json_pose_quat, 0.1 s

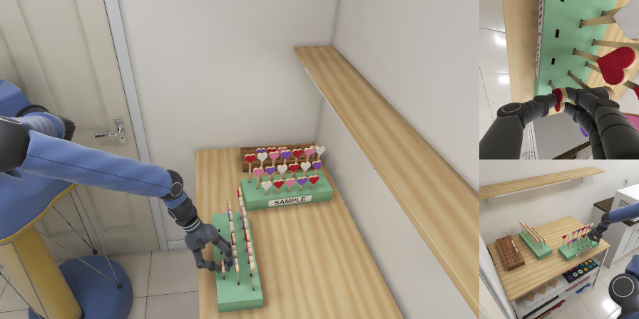R 54 -945 132, 5 -49 -87, 61 -67 41, 8, tips 0 -15 175, 15 16 178, -15 16 179. Base. Camera -531 -1324 1119, 70 37 -61, 47 -88 0
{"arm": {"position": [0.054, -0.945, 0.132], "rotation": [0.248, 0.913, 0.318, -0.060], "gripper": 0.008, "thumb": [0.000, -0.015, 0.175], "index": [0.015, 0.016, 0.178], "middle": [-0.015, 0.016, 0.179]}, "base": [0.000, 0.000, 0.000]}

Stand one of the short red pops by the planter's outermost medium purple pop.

{"arm": {"position": [0.053, -0.944, 0.131], "gripper": 0.000, "thumb": [0.000, -0.011, 0.174], "index": [0.015, 0.010, 0.176], "middle": [-0.015, 0.008, 0.176]}}
